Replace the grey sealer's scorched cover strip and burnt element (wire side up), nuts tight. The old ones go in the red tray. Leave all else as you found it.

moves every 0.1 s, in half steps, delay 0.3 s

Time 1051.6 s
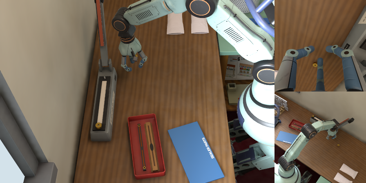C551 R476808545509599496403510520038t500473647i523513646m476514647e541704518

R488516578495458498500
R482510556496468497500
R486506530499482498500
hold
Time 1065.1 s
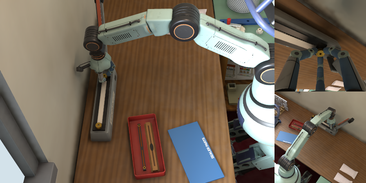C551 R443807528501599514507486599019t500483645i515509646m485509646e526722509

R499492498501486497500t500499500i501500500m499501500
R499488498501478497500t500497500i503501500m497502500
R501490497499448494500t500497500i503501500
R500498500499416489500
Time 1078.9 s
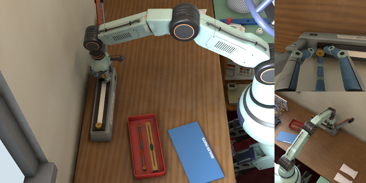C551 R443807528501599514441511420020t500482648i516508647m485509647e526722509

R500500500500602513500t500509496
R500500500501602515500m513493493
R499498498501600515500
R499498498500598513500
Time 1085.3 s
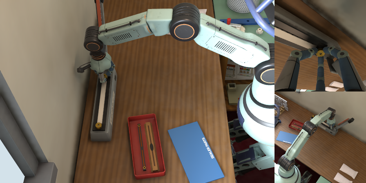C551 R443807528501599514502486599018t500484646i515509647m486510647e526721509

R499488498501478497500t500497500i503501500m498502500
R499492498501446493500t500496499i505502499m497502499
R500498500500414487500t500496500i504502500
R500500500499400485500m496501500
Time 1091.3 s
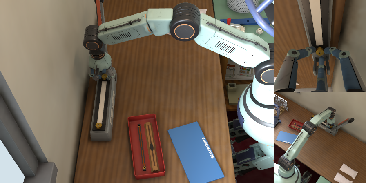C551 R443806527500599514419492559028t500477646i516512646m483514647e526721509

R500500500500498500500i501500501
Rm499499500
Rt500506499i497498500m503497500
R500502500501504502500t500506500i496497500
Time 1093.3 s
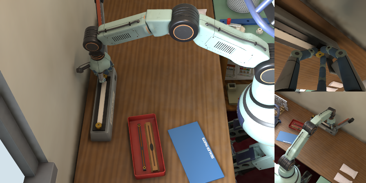C551 R442807528501599514502486599017t500484646i514501645m490516645e525722509

Rt500504498i496498498m503494498
R506498499t500499500i502497500m500501500
Rt500498500i504499500m497502500
R504494498t500496499i504500499m495503500
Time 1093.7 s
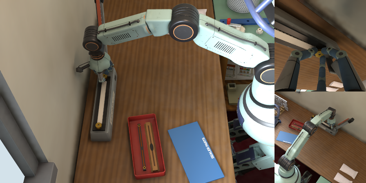C551 R442807528501599514502486599016t500483646i512505645m490515646e525722509

R502482499t500495500i505505500m492500501
R501472497500494500500i505507500m493497501
R501476484498468496500i503507502m494495501
R502484468498438492500i501504501
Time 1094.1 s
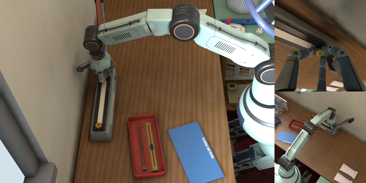C551 R443806528501599514502486599024t500480646i518504645m487518646e526722509

R500492460499424489500m498497500
R500496455497420490500i499501500
R501498457497420490500
R500496460497418490500
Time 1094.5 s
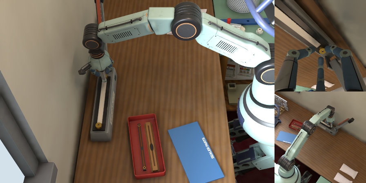C551 R443801523500599513471487595031t500476647i521511647m480513647e527719507

R499496458497416490500
R499498458497418490500
R499498458497420490500
R500498460497418490500
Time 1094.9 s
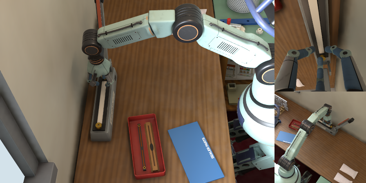C551 R443800514500599511420493559031t500476647i520512647m480512646e527718503

R500500460496418493500
R500500460496418493500
R501498462496420493500
R499498462496418493500
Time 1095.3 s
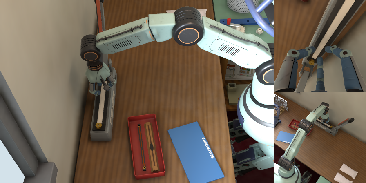C551 R443800504501600510400500501031t500476647i520512647m480512646e527718500

R499496462497418495500
R499498462497418495500
R499498462497418495500
R497498463497418495500
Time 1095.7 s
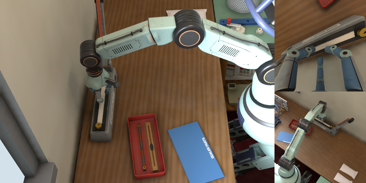C551 R443800496500600507418505442031t500476647i520512647m480512646e527718497

R495496464498418496500
R497496463498418496500
R498496465498418496500
R497496463498416496500
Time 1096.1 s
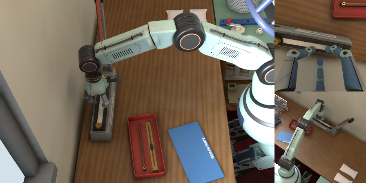C551 R442799487500600505468505405031t500476647i520512647m480512646e527719494

R498496465498418496500
R496496466496420497500
R498498465496418497500
R499498467497418499500
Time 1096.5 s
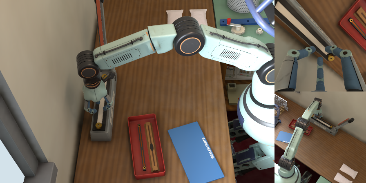C551 R441798479500600504531504405031t500476647i520512647m480512646e526721490

R497498468497418499500
R499498467497418499500
R499498467497418499500
R498496470497424499500
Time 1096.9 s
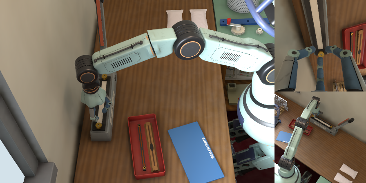C551 R441797472500600502581501441031t500476647i520512647m480512646e525722487

R499498480498454501500
hold
R500500500500498500500
hold
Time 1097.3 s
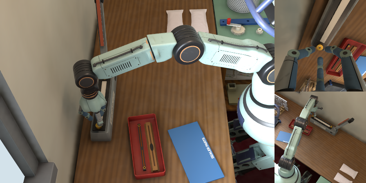C551 R440797465500600500600500495031t500476647i520512647m480512646e525725484

hold
R500520500
R500538500
R500538500
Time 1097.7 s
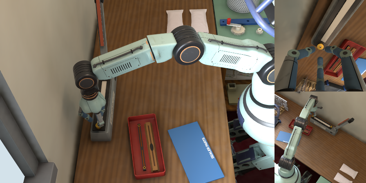C551 R440797464500600500600500498031t500476647i520512647m480512646e525725484

R500528500
R500524500
R498518501
R500510500
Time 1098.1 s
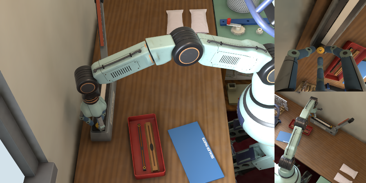C551 R440804464500600500600500498031t500476647i520512647m480512646e524726484

hold
hold
R500500500
Rt500505500i496498500m504498500
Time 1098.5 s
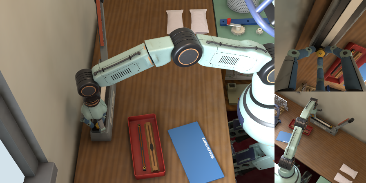C551 R440807465500600500600500497031t500476647i520512647m480512646e523727484

R500500500500504500500
R500500500500508500500t500505500i496498500m504498500
R500500500500510500500t500505500i496497500m504498500
R500502500500516500500t500505500i496497500m504498500
R500502500500548500500t500501500i499500500m504497500
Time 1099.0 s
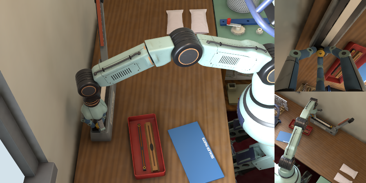C551 R440807465500600500600500495024t500480647i518510647m483510647e523727484

R500500500500584500500t500503498i495498498m503497498
R500502500500600500500t500506496i491496495m507495495
R500502500500602500500t500510495i487494493m510493493
R500500500500604500500
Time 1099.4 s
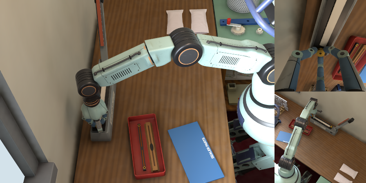C551 R440807465500600500595500468021t500482647i517509647m485510647e523727484

R500498500500604500500m509493495
R500498500500604500500i488495495
R500500500500604500500
R500498500498602501500
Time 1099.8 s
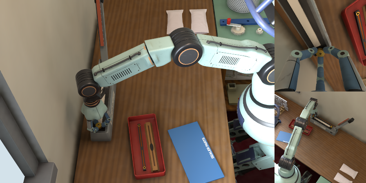C551 R440807465500600500545500411019t500483646i516508646m486509646e523727484

R502498499498602501500
R502500499499602498500t500506497i491498496m505495497
R500500500499596498500t500506498m505494497
R500498500500560500500t500507497i490498495m506493496
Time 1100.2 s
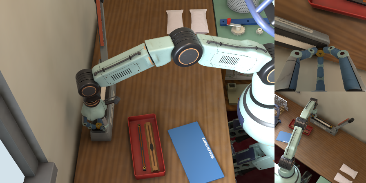C551 R440807465500600500468500405019t500483646i516508647m486509646e523727484

R500498500500520500500t500508497i489498495m506492496
Ri488499495m508490495
Rt500509496i488499495
R500500500500508500500t500510496i485498494m510488494
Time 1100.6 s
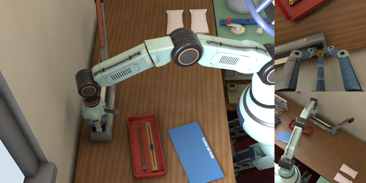C551 R441807465500600500423500436019t500483646i516507646m485511646e523727484

R500500500500544500500t500513494i483496492m513487492
R500498500500582500500i482496492m513486491
R500498500500600500500t500511495i485497493m511488493
R499500498500602500500t500512494i483496492m512487492
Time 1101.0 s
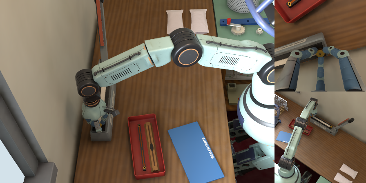C551 R441807465500600500419500442019t500483646i516507646m485510646e523727484

R500500500500604500500
R500500500500604500500i481497492m512485492
R500500500500604500500t500513494i481500492m510483492
R501498502500598500500i481503492m509479491
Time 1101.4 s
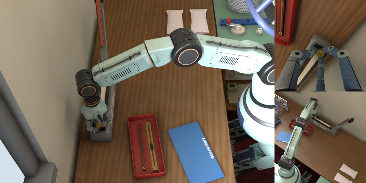C551 R441807465501600500401501512018t500483646i516506646m487511646e523727484

R501498502500562500500i480506492m508478490
hold
R501500502500504500500
hold
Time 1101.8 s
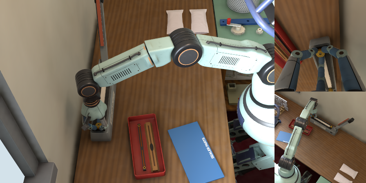C551 R440807464500600500434500575018t500484646i515504646m487513646e523727484

R502500504500508500500m510478490
R502500504500544500500t501513493i481504492m511477489
R502500504500578500500
R504500503500558500500
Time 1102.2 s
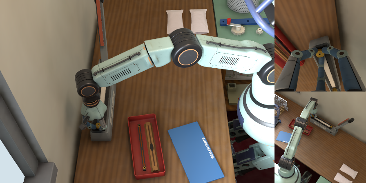C551 R440807464500600500437500578018t500484646i514505645m486513646e523727484

R503500501500522500500
Ri485492492m514488491
Ri487487492m513501495
Rt500509496i490490494m506502499
